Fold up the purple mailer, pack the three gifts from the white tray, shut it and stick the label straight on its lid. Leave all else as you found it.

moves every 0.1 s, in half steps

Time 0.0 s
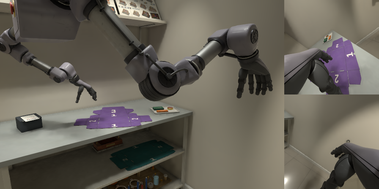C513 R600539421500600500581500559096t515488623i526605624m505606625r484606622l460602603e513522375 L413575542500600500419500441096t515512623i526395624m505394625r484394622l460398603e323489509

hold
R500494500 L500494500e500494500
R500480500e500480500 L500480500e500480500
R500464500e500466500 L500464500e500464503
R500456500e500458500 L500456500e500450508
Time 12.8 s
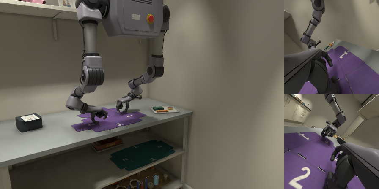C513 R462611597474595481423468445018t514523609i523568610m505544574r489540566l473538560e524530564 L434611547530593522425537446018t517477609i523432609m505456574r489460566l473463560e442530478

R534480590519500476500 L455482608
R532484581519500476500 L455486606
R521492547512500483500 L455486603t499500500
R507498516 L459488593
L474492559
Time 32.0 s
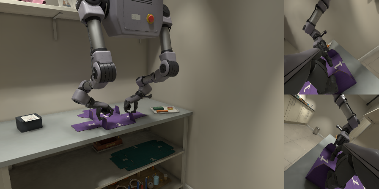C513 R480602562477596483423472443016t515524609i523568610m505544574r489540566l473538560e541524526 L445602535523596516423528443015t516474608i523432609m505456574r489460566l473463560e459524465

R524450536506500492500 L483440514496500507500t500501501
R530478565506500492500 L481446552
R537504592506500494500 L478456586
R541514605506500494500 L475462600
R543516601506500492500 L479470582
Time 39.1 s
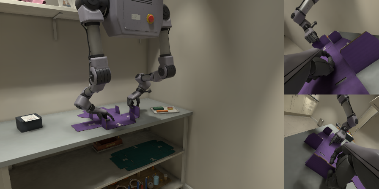C513 R484606596490599493420487441009t516526608i522556610m505544574r489540566l473538560e541530551 L437620556518598513421522443000t533422595i527388621m505460564r489463559l473464555e448530491

Ri500495500
Rt500502500i500499499 Li498520505
Rt500505499i500498498m500500498r500500499l500500499
Rt501507498i500497497m500500497r500500497l500500497
Rt501507498i500495497m500500497
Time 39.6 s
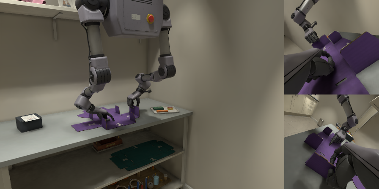C513 R484606596490599493420488441003t516529607i521551608m505544573r489540565l473538559e541530551 L438620556518598513421522443000t533422595i527389621m505460564r489463559l473464555e448530491

Rt501507498i500495498m500500497r500500497l500500498 Li498520505
Rt500508498i499495499m500500497r500500497l500500498
Rm500500497l500500498
Rt501509498i500495498m500500497r500500497l500500498
Rt501510497i500494497m500500497l500500498 Li498521506
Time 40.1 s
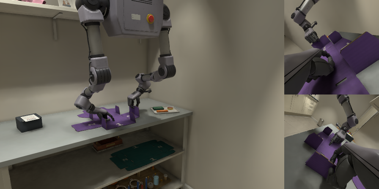C513 R484606596490599493420488441000t516532608i521547607m505544568r489540560l473538555e541530551 L438620557518597513421522443000t533422595i527389621m505460564r489463559l473464555e448530491

Rm500500497r500501497l500501498
Rm500500497l500501498
Rm500500497r500501498l500501498
R499500499500500500500m500501498r500501498l500501498 Li498520505
R499496499
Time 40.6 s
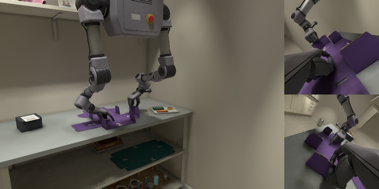C513 R484606596490599493420488441000t516532609i521547608m505545563r488542557l472539552e541530551 L438620557518597513421522443000t533422595i526389621m505460564r489463559l473464555e448530491

R496480501
R493464501
R489456497
R483456494
R478458488
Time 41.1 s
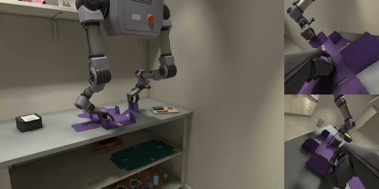C513 R482597595490599493420488441000t516533609i521547608m505545563r488542556l472540551e542529548 L438620557518597513421522443000t533422595i526390621m505460564r489463559l473464555e448530491

R473460484
R471466481
R468470478 Li498520504
R465474476
R469482480
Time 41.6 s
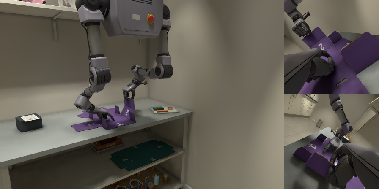C513 R475589589490599493420488441000t516533609i521547608m505545563r488542556l472540551e534529541 L438620557518597513421522443000t533422595i526390621m505460564r489463559l473464555e448530491

R497494500
R520504517i500493495r500501500l500501500 Li498521505
R520506517
Li498522505
hold
